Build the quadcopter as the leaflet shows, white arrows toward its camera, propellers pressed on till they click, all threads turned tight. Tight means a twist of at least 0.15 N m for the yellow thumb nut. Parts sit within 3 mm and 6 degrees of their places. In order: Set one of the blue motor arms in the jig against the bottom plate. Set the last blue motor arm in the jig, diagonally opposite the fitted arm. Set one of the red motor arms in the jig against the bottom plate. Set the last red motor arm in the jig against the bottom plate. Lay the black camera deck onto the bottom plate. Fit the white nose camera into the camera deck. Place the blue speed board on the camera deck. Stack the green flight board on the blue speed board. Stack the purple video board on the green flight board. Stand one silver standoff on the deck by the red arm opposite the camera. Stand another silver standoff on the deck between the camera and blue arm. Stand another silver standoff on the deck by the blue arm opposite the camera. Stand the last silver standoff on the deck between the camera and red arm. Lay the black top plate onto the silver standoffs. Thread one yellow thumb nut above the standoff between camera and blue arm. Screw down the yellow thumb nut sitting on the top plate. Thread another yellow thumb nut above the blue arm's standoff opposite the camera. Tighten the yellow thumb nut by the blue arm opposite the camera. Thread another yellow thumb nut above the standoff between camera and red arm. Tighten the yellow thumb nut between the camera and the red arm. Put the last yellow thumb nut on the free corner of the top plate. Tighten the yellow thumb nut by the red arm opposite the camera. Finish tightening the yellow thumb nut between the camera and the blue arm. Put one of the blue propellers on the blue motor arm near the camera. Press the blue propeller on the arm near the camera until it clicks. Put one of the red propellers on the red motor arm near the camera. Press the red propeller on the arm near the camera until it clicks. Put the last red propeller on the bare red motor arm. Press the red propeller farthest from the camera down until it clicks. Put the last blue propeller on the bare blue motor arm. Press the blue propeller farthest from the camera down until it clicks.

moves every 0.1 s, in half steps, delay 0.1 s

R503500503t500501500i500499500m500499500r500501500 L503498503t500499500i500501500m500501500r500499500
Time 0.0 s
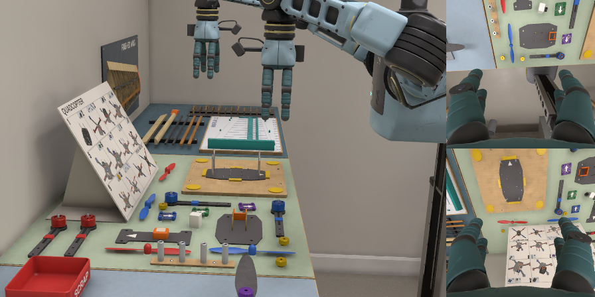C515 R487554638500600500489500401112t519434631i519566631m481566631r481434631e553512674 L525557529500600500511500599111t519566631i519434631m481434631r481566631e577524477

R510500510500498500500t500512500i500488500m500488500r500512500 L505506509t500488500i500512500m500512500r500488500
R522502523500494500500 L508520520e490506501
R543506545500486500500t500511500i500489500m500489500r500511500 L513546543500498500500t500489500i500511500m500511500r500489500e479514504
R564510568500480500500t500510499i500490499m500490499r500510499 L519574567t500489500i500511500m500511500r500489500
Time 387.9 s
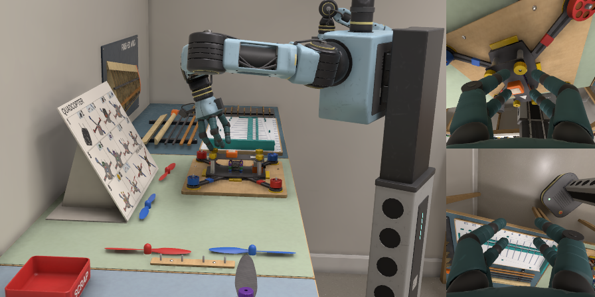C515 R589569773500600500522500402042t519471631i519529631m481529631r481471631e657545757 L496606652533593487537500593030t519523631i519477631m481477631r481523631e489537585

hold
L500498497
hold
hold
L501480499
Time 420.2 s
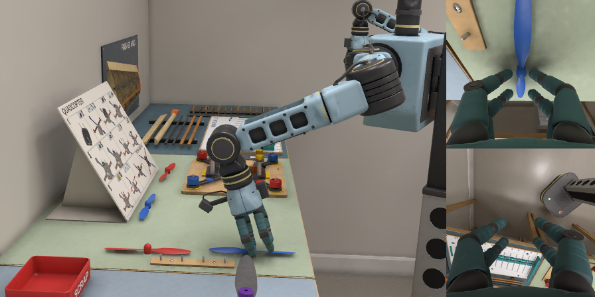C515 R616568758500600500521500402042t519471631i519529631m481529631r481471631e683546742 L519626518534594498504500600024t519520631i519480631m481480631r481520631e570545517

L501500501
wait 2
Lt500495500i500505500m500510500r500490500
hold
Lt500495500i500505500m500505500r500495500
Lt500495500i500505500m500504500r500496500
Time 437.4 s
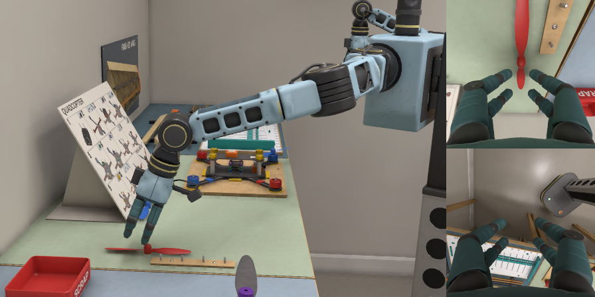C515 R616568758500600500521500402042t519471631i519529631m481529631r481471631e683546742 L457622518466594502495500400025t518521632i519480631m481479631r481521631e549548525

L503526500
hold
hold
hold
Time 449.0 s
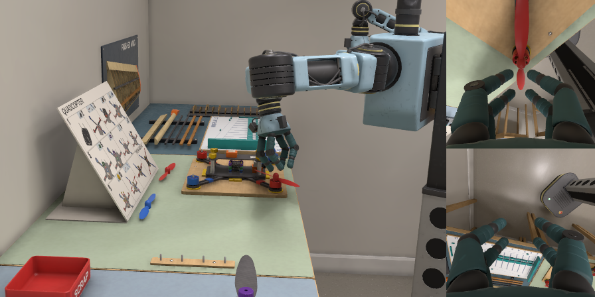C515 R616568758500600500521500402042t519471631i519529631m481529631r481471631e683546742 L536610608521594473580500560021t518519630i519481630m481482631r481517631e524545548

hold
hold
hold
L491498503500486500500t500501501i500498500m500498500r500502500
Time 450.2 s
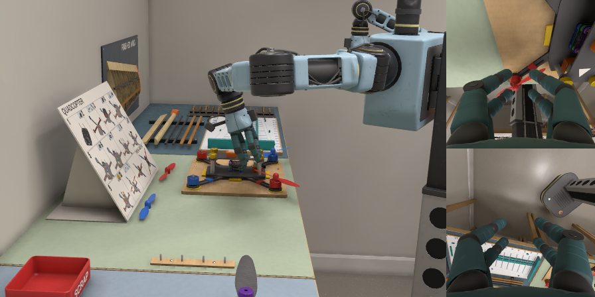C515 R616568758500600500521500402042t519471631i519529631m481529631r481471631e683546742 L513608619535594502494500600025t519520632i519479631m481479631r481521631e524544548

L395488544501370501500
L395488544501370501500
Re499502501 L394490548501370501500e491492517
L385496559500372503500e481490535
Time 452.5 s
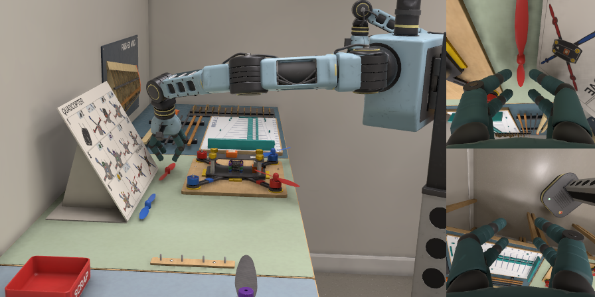C515 R616568758500600500521500402042t519471631i519529631m481529631r481471631e683547742 L459618658504594534401500514025t519520632i519479631m481479631r481521631e514550590

hold
L503510497
L503522497
L503534497
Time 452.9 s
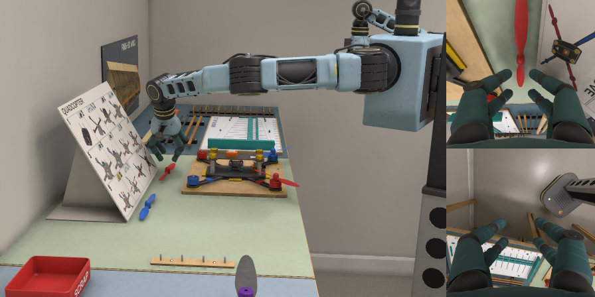C515 R616568758500600500521500402042t519471631i519529631m481529631r481471631e683547742 L459620658505594534401500514025t519520632i519479631m481479631r481521631e514551591

L503540497
L503536497
L503528497
hold
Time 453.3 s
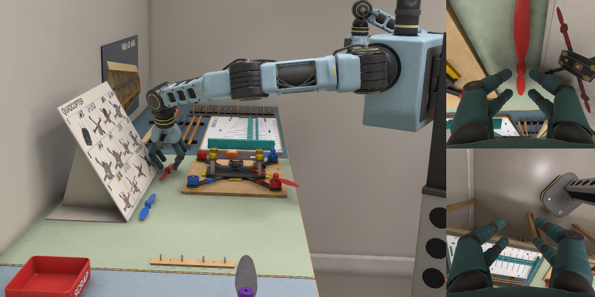C515 R616569758500600500521500402042t519471631i519529631m481529631r481471631e683547742 L459626658505594534401500514025t519520632i519479631m481479631r481521631e514554592

hold
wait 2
Lt500494500i500505500m500510500r500495500
hold
Lt500494500i500506500m500505500r500495500
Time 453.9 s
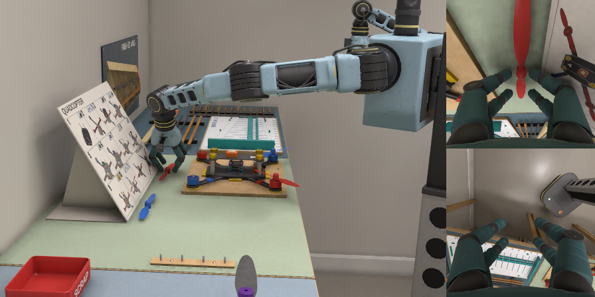C515 R616569758500600500521500402042t519471631i519529631m481529631r481471631e683547742 L459626658504594534401500514021t519518632i519481631m481483631r481519631e514555592

Lt500494500i500506500m500505500r500495500
Li500505500r500495500
Lt500498499i500501499m500501500r500497500
Lt500492496i500512495m500510496r500491496
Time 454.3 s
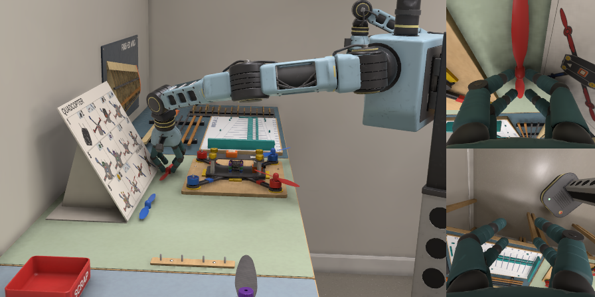C515 R616569758500600500521500402042t519471631i519529631m481529631r481471631e683547742 L459626658504594534401500514012t519513632i519484632m481489631r481513631e514555592

Lt500486493i500521490m500518491r500483491
L501500499t500486493i500523489m500519490r500482490
Lt500486493i500524488m500515491r500485492
Lt500485492i500526486m500516490r500484491
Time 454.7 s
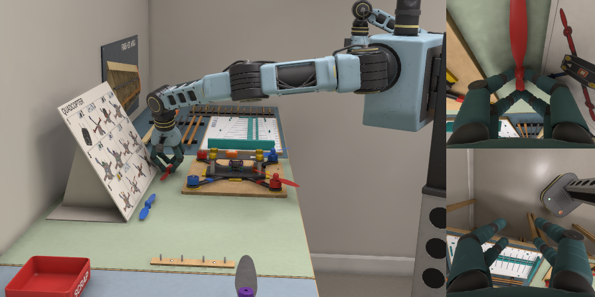C515 R616569758500600500521500402042t519471631i519529631m481529631r481471631e683547742 L459626658504594534401500514009t519511630i519485631m481496628r481507628e514555592

Lt500484492i500528485m500518489r500482490
Lt500483492i500529484r500481489
hold
L503496497
L504484499501498499500
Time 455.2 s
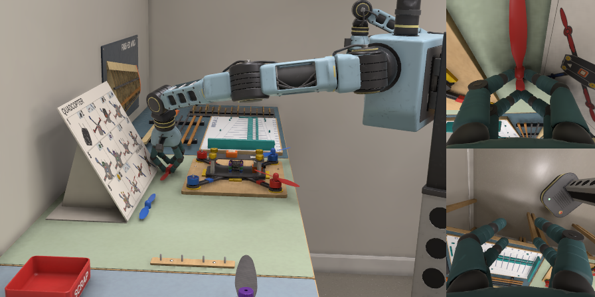C515 R616569758500600500521500402042t519471631i519529631m481529631r481471631e683547742 L459626658504594534401500514009t519511630i519486631m481496628r481506628e514555592

L508468506501492499500
L525442526500474500500
L547420549500454500500
L566402570500436500500
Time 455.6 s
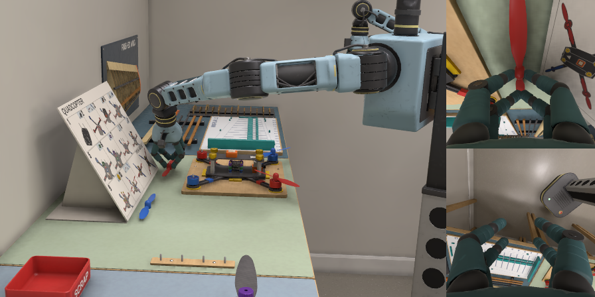C515 R616568758500600500521500402042t519471631i519529631m481529631r481471631e683547742 L461620660502594534400500506009t519511630i519486631m481496628r481506628e513549588

L578396586501424499500
L584406592501416499500
L581432592503416497500e511430553
L563488570501434499500
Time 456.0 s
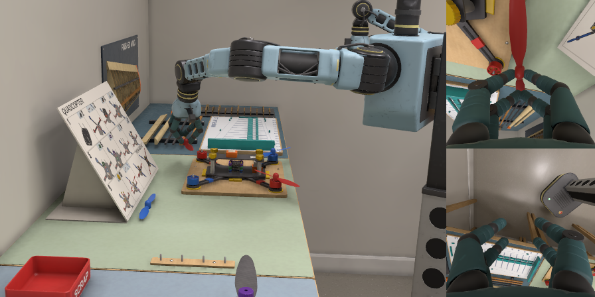C515 R616568758500600500521500402042t519471631i519529631m481529631r481471631e683547742 L473604674487594532407500463009t519511630i519486631m481496628r481506628e514537591

L543540545501456499500
L522562520
L508560506
L501536499
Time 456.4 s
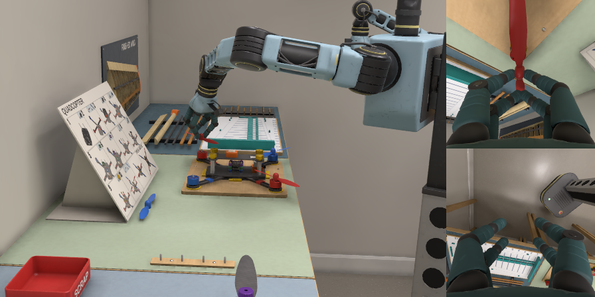C515 R616569758500600500521500402042t519471631i519529631m481529631r481471631e683547742 L479609682480594528419500442009t519511630i519486631m481496628r481506628e515537597

hold
L503504497
hold
hold
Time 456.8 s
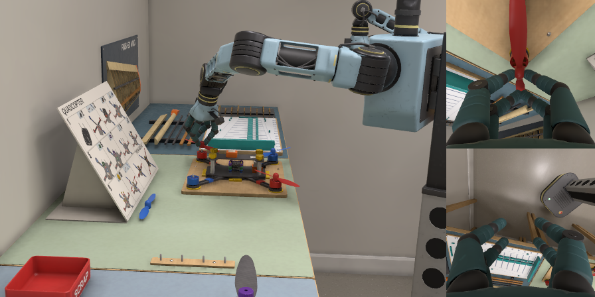C515 R616569758500600500521500402042t519471631i519529631m481529631r481471631e683547742 L480613682480594528419501441009t519511630i519486631m481496628r481506628e515538597

hold
L500500497
L500502497501498499500
L502508496
L502512496
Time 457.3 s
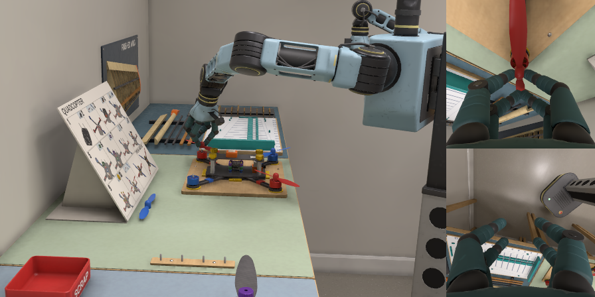C515 R616569758500600500521500402042t519471631i519529631m481529631r481471631e683547742 L480613682480594529419501441009t519511630i519486631m481496628r481506628e515538597

L502516496
L500514497
L501510499t500484492i500530483
hold
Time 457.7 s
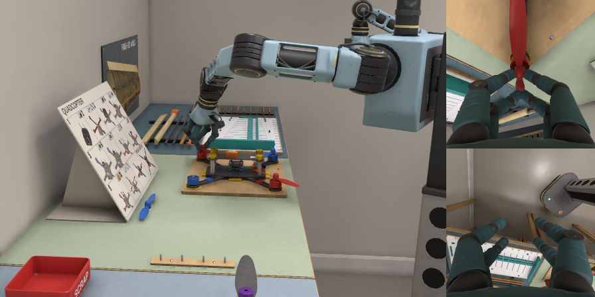C515 R616569758500600500521500402042t519471631i519529631m481529631r481471631e683547742 L480616682481594529419501441009t519511630i519486631m481496628r481506628e515539598

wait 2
Lt500492497i500516493m500510495r500490495
L500498497t500499500i500499500m500499500r500500501
Lt500502500i500498500m500498500r500502500
Lt500504500i500496500m500496500r500504500
Li500497500
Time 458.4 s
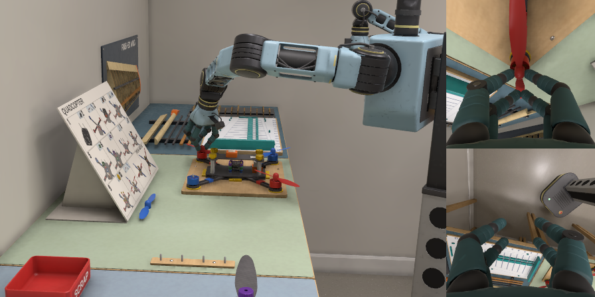C515 R616569758500600500521500402042t519471631i519529631m481529631r481471631e683547742 L480616682481594529419501441014t519514630i519483631m481493628r481509629e515540598

Lr500503500
Lt500502500i500499500m500494501r500504501
Lt500502500m500492502r500506502
Lm500492502r500506502
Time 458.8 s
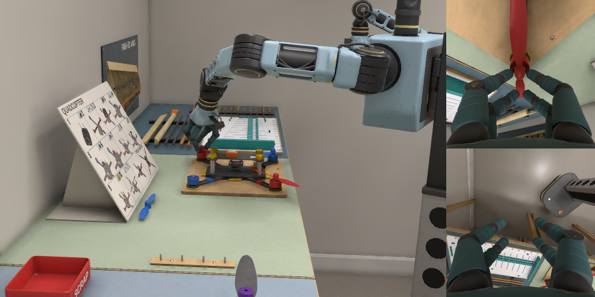C515 R616569758500600500521500402042t519471631i519529631m481529631r481471631e683547742 L480616682481594529419501441019t519517630i519481631m481488629r481513629e515539598

Lt500502501m500494502r500505502
L500494497m500496501
L500486497r500502501
L502478496
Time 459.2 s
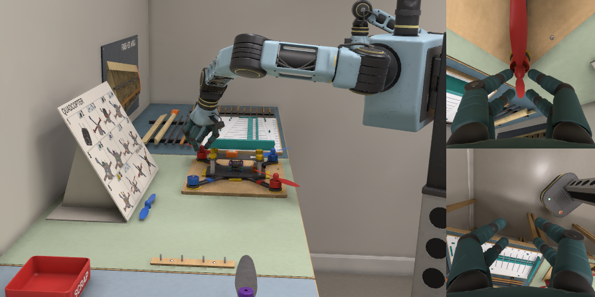C515 R616569758500600500521500402042t519471631i519529631m481529631r481471631e683547742 L480615682480594529419501441021t519519631i519481631m481482631r481517631e515539598

L502474496r500501500
L502476496
hold
hold
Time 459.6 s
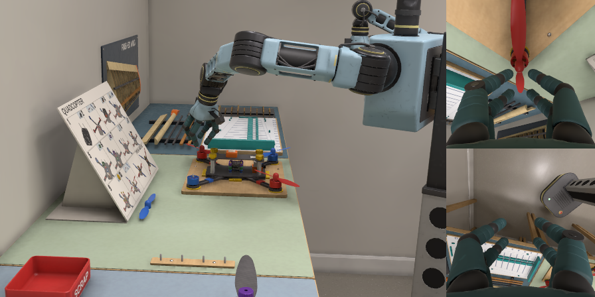C515 R616569758500600500521500402042t519471631i519529631m481529631r481471631e683547742 L480612682480594529419501441021t519519631i519481631m481482631r481518631e515538597

L501498499
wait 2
L503498500499498501500t500494499i500505500m500504500r500495500
L504498502497496503500
Lt500494500m500504500
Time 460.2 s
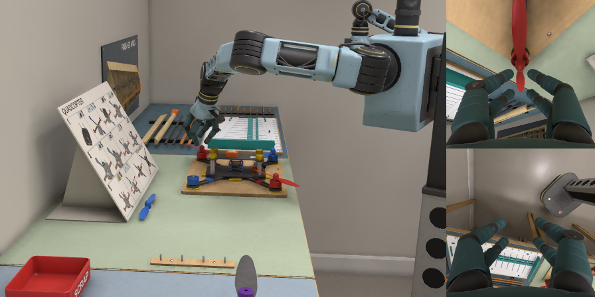C515 R616569758500600500521500402042t519471631i519529631m481529631r481471631e683547742 L480611683480594528420501440014t519515631i519484631m481484631r481515631e515537598

Lt500496500i500505500m500504500r500495500
L502500496500498500500t500496500i500505500m500504500r500495500
L502502496t500495500i500505500m500504500
L502506496t500495500i500505500m500504500r500495500
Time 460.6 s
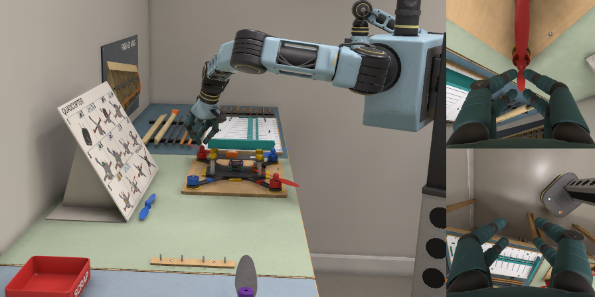C515 R616569758500600500521500402042t519471631i519529631m481529631r481471631e683547742 L480611683479594527421500439004t519510631i519489631m481488631r481510631e515537598

L500510497t500495500i500505500m500504500r500495500
L500514497t500496500i500505500m500504500r500495500
L500516497t499500500i500504500m500504500
L501518499t500501500i500500499m500504500
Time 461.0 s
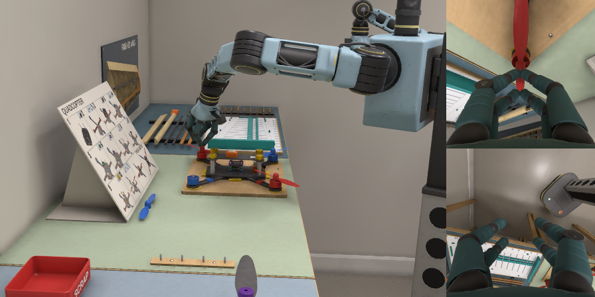C515 R616568758500600500521500402042t519471631i519529631m481529631r481471631e683547742 L480612683479594527421500439000t518506631i519492632m481492631r481506631e515538598

L501520499t500494497i500509496m500508496r500492496
L500520497
Li500508497
Li500509497m500506497
